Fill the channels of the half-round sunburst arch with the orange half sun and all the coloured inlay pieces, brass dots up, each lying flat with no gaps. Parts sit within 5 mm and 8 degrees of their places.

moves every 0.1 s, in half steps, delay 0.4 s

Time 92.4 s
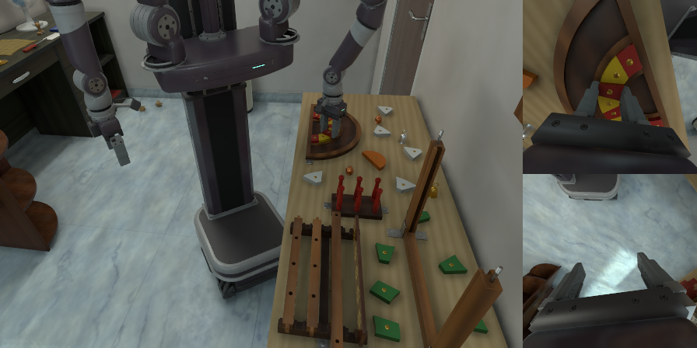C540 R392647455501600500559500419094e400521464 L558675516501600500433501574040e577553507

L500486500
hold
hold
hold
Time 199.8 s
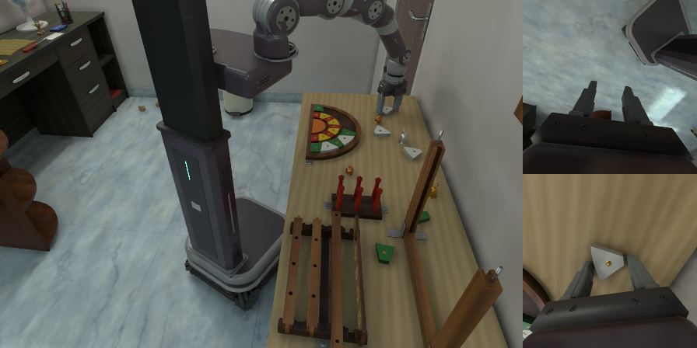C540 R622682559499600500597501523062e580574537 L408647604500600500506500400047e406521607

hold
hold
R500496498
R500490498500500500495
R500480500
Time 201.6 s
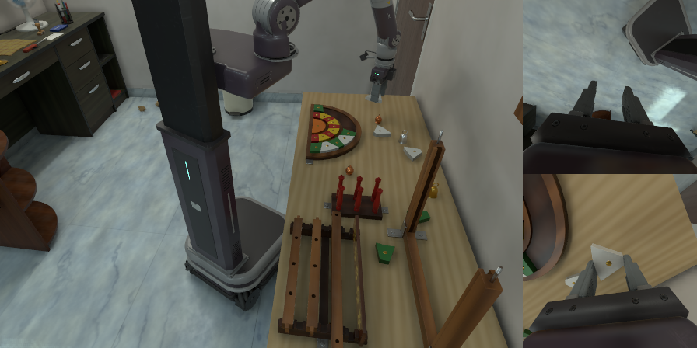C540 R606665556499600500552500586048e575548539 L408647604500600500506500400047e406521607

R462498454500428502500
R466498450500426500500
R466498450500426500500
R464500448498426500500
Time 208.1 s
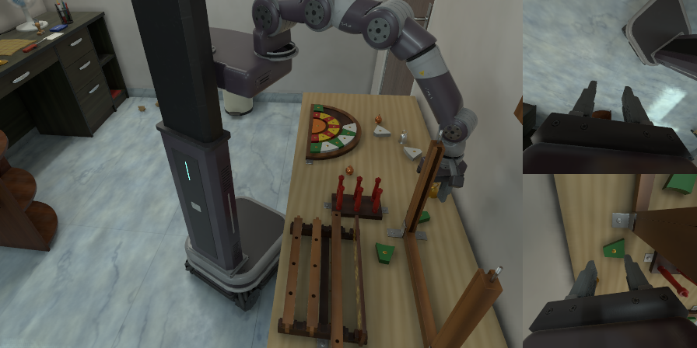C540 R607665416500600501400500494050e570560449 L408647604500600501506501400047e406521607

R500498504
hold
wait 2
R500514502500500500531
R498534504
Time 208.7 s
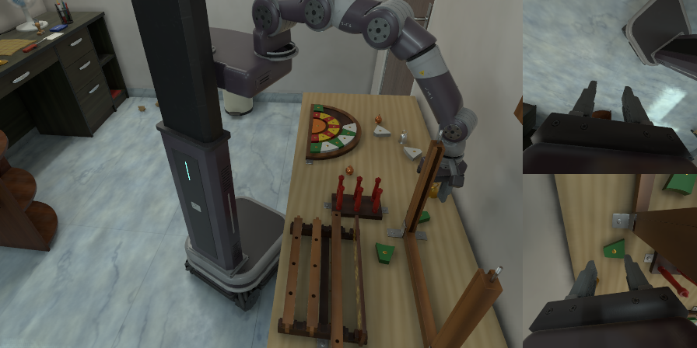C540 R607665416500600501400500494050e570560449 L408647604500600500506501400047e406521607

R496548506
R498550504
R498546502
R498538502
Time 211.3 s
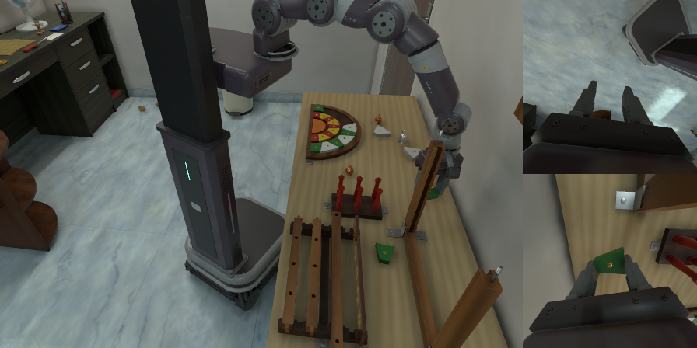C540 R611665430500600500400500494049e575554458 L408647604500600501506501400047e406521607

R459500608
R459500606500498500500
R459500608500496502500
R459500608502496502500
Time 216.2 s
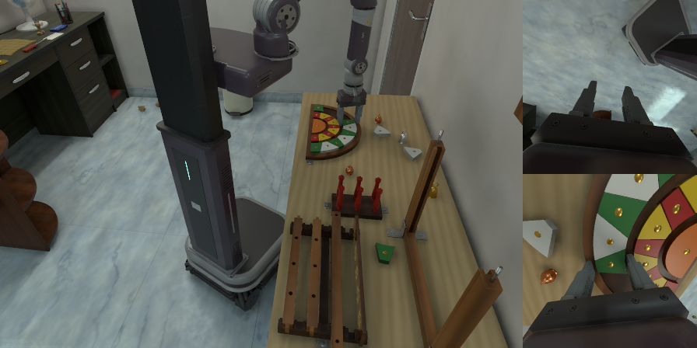C540 R578678535500600499401500486059e571551532 L408647604500600500506500400047e406521607

R520450490500490500500
R540456482500482502500
R564474470500474502500
R582488461500468500500
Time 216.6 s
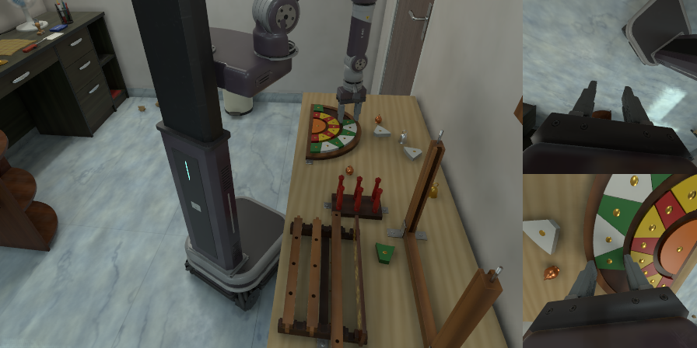C540 R577674535500600499401500486051e570547532 L408647604500600500506500400047e406521607

R588496459500466500500
R582498463498468500500
R562498472498476498500
R540498482500484498500
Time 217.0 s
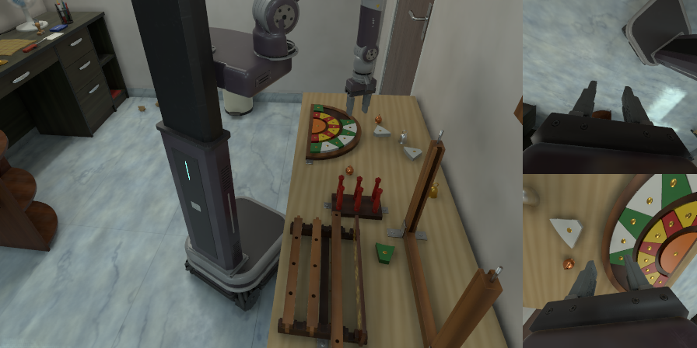C540 R586666531499600500404499473051e575539527 L408647604500600500506500400047e406521607

R516498492
hold
hold
hold
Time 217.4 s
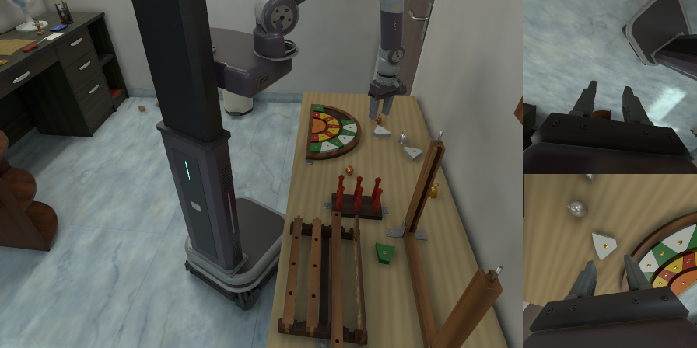C540 R604665524499600500413499451051e581543518 L408647604500600500506500400047e406521607

hold
hold
hold
R496516500500500500511
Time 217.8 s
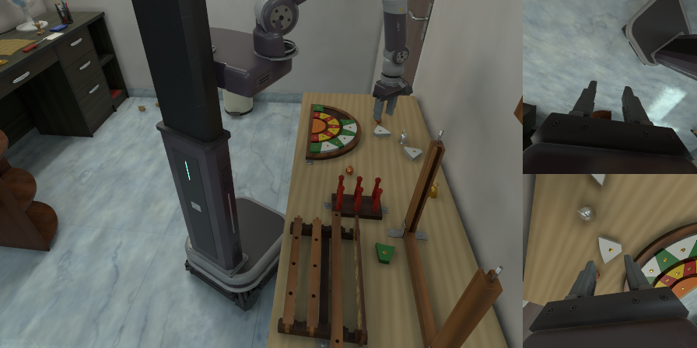C540 R605665523499600500414499449051e581543518 L408647604500600500506500400047e406521607

R494534500
R494546500
R496550498
R498544498
R498534498
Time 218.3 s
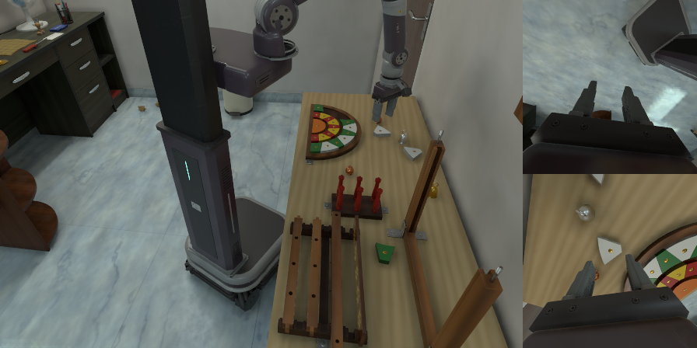C540 R604669523499600500414499449062e582546518 L408647604500600500506500400047e406521607

R498524500
R498516500
R498508498
hold
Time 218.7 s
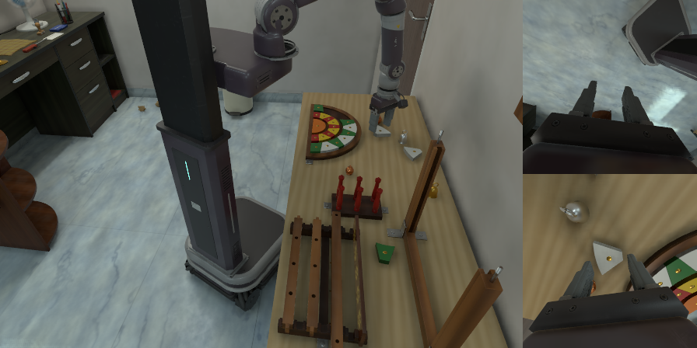C540 R604679523499600500414499449062e583555518 L408647604500600500506500400047e406521607

hold
R500498500
R500498500500498500483
hold
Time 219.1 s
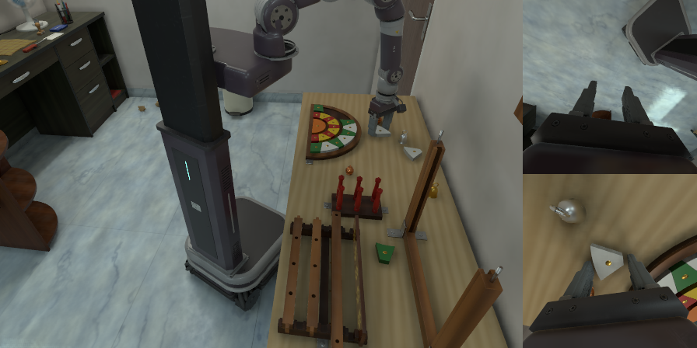C540 R604681523499600500414499449062e583557519 L408647604500600500506500400047e406521607

hold
hold
R498496498
R498484498500500500495
R498468500
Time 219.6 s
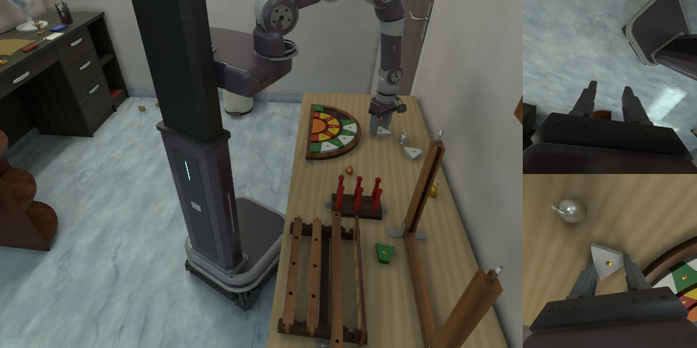C540 R604681523499600500414499448049e583558519 L408647604500600500506500400047e406521607

R494448504500502500500
R484436512
R458440530500504500500
R434454546500508500500
R422474557500510502500
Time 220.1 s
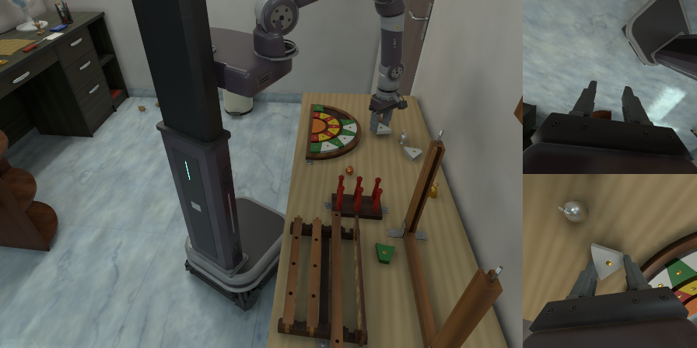C540 R603675524500600500414500449048e582551519 L408647604500600500506500400047e406521607

R416492561500508502500
R420504559502508502500
R428508553502508502500
R442520540500506502500
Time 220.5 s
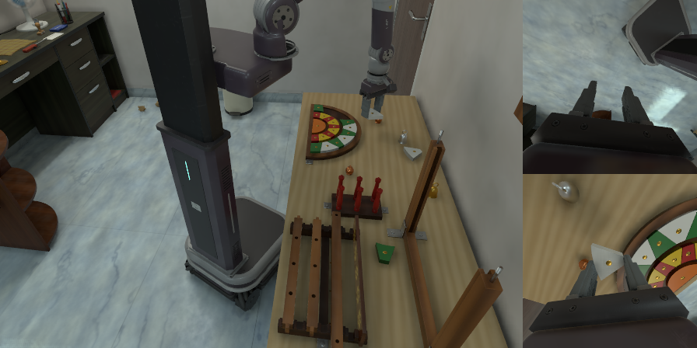C540 R594665531500600499412500453048e577541524 L408647604500600500506500400047e406521607

R460528528500504500500
R482530514
R494524504500502500500
R500514500
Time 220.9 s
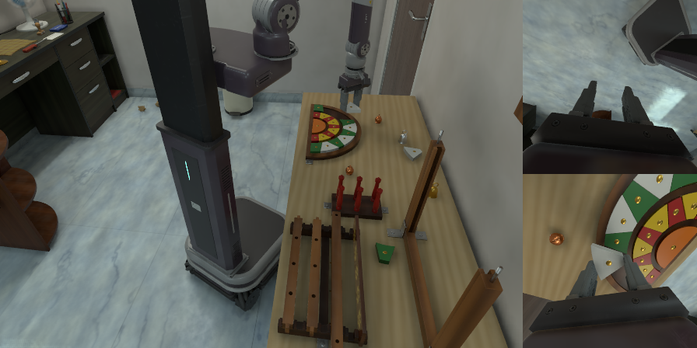C540 R576667544499600500409499458048e569541539 L408647604500600500506500400047e406521607

Re516504510
Re514500510
Re510496510
Re510500508
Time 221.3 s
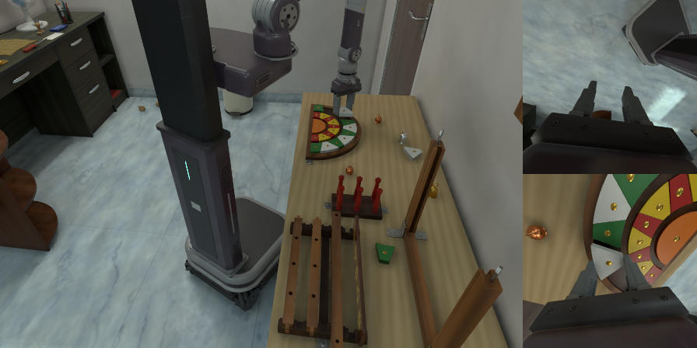C540 R574673546500600499409499460048e568546542 L408647604500600500506500400047e406521607

Re510498508
R500500498
R500508498
R500518498
R502518498
R502514498
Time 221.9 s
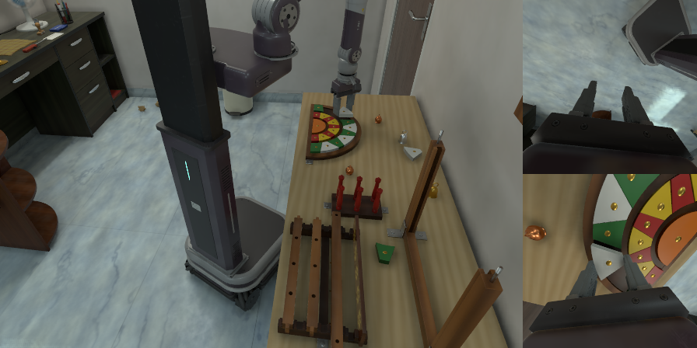C540 R574673546500600499409499460048e568546543 L408647604500600500506500400047e406521607

R500510496502502500500
R500508494
R500506496500502500500
R500504498500502500500
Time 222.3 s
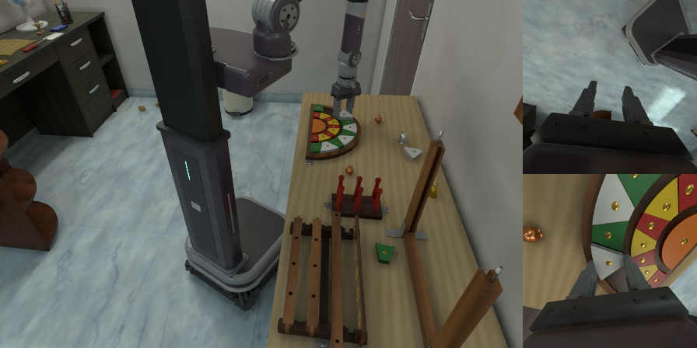C540 R574676546500600499409499460048e569549543 L408647604500600500506500400047e406521607

R500500498
hold
hold
hold
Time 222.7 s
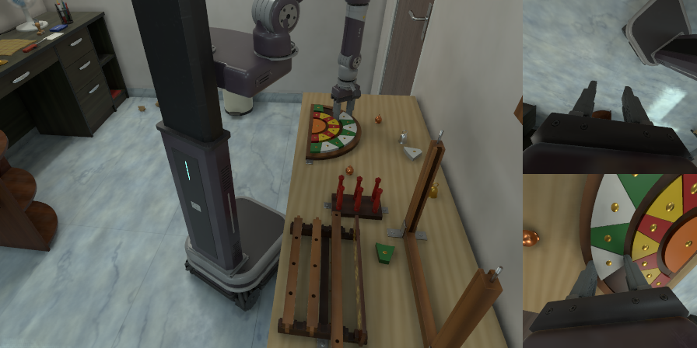C540 R574678545499600500408499461048e569551542 L408647604500600500506500400047e406521607

hold
R500500498
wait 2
R500500496500500500510
hold
R498498498
R498496498
R498492496
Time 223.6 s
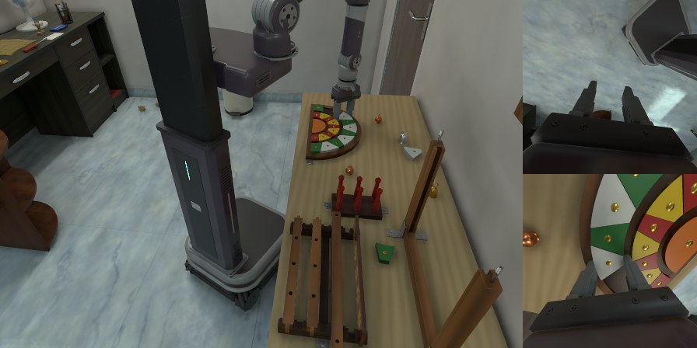C540 R574678545500600500408499461048e569551542 L408647604500600500506500400047e406521607

R498488496500500500492
R498482498
R500474500
R504462494
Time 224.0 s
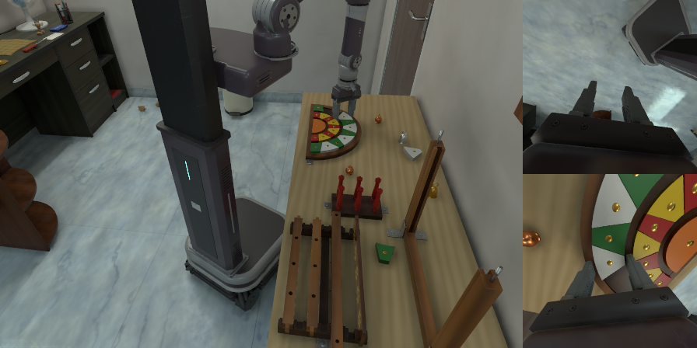C540 R575678545500600500408499461058e569551542 L408647604500600500506500400047e406521607

R512450484500502500500
R530454464500504500500
R552472442500506500500
R567486426500510500500
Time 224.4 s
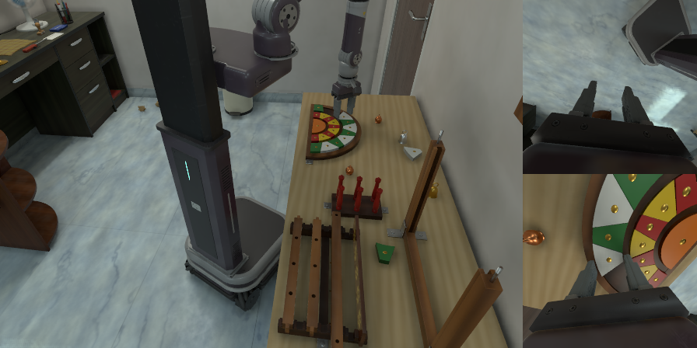C540 R574673545500600500408499461050e569545541 L408647604500600500506500400047e406521607

R573494421500510500500
R573498421500510500500
R573500421500510500500
R573500421500510500500
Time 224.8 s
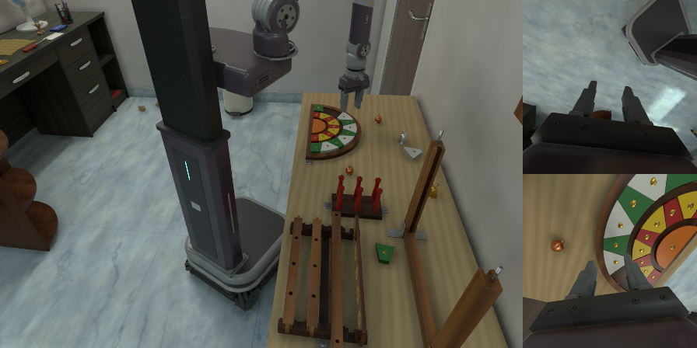C540 R581666538500600500407500464050e571539533 L408647604500600500506500400047e406521607

R573500421498510500500
R573500421498510498500
R573498421498510498500
R571498422498508498500
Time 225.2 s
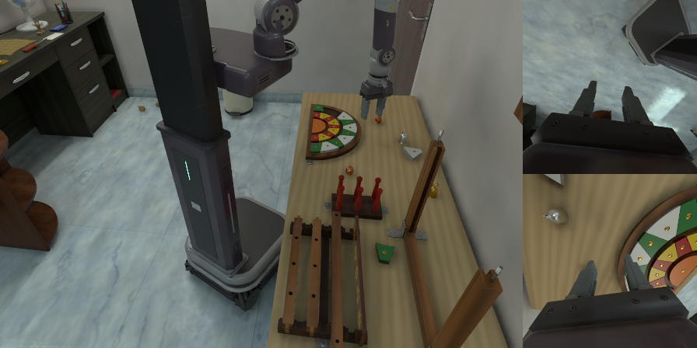C540 R598665519499600501404499472050e580541513 L408647604500600500506500400047e406521607

R567498424498508498500
R556500436500508500500
R542500452500506500500
R524498470
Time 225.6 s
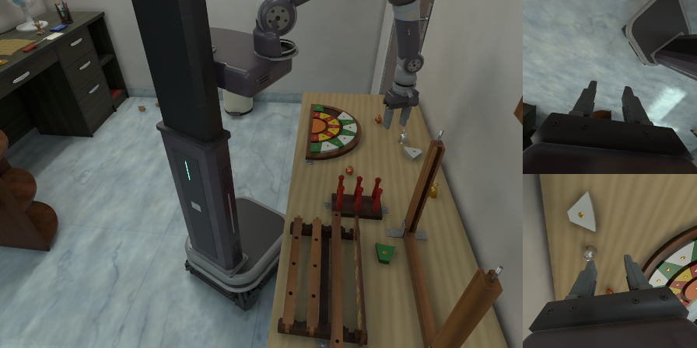C540 R612665505499600501402499478050e583544504 L408647604500600500506500400047e406521607

R510498488498502498500
hold
hold
hold
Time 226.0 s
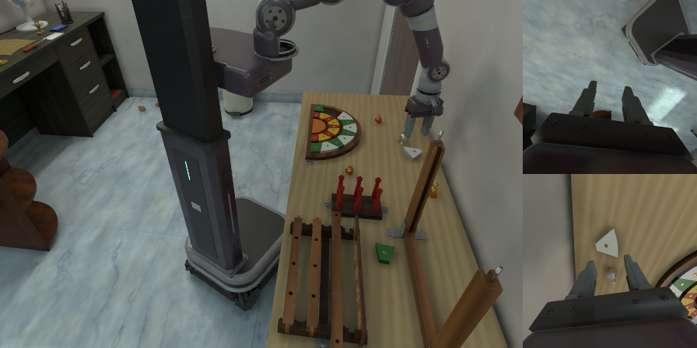C540 R624665491499600501401499483050e586550495 L408647604500600500506500400047e406521607

hold
R498498500
R498498502
hold
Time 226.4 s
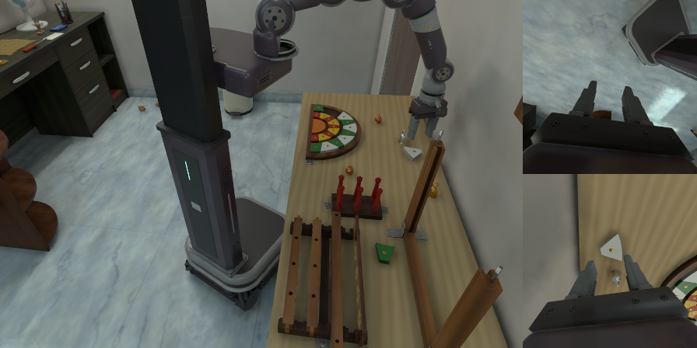C540 R626665490500600500401500484050e586551494 L408647604500600500506500400047e406521607

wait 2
R496516500500500500512
R494534500
R494546500
R496550500
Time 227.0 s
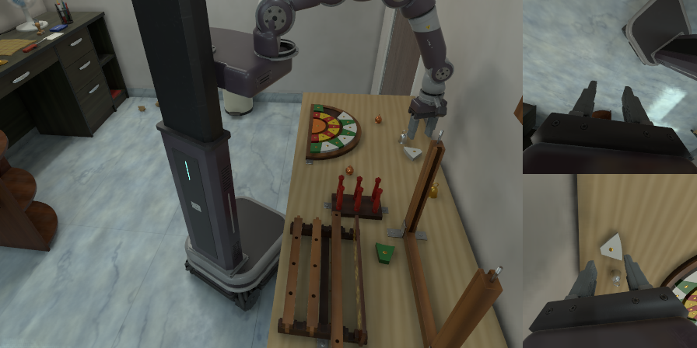C540 R626665490500600500401500484050e586551494 L408647604500600500506500400047e406521607

R496546500
R498536500
R500524500
R500516500
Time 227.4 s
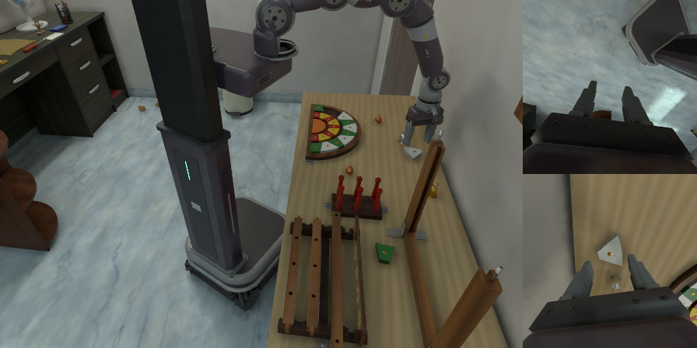C540 R625675490499600500401499484062e587559494 L408647604500600500506500400047e406521607

R498508500
hold
hold
hold
